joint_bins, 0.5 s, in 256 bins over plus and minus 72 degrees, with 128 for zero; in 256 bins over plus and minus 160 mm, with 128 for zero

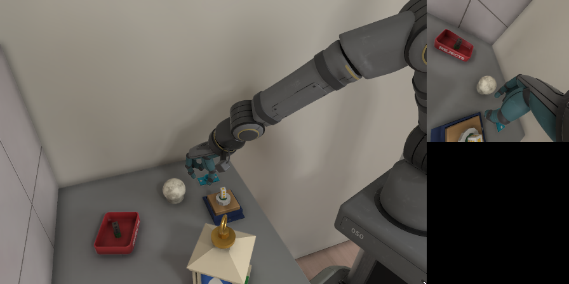R joints 12 24 -36 115 -13 12 39, 375 -347 88, -2 -1 -100, 37 -93 0, 19, tips 13 17 104, 13 61 106, 5 36 62. Torso joints 518. Base. Camera 672 115 580, -48 -66 -58, -81 59 -1

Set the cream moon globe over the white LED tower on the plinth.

207 149 205 97 168 145 16 60 127 128 128 128 128 128 128 128 128 128 128 128 128
